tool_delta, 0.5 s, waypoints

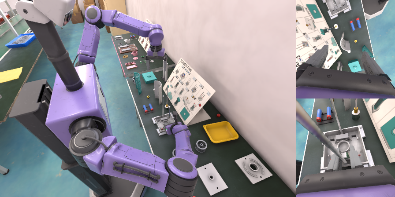R 80 777 558, -23 64 73, 95 0 30, 25. L 21 488 781, 0 100 -1, -96 1 27, 94. Base. Camera 812, -5 69 72, 100 7 0

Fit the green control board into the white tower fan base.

R503499489500500500515 L510507538502495518500 B500500500
